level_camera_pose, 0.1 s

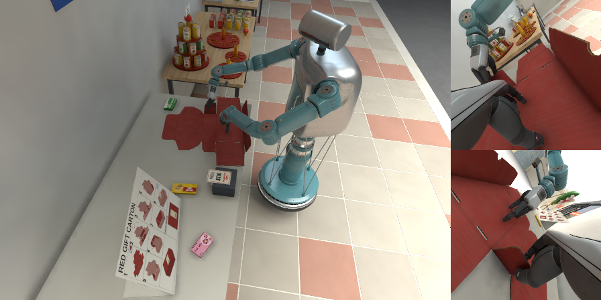R -74 1078 1320, -35 93 -13, 0 -14 -99, 6, tips 16 31 124, 16 61 124, 6 43 74. L 36 1115 1181, -1 100 0, 34 0 -94, 47, tips 13 -5 125, 15 -92 126, 7 -43 73. Base. Camera 1912, 3 75 66, 100 -4 0
R482770580465593487500486401006t500500500i500500500m500500500 L509779545499600500534500406047t500500500i500500500m500500500 B500500500

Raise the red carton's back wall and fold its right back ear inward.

R481770579465593493499492400005t500501501i500499501m500500501 L510784544500600500535500406052t502504500i500499500
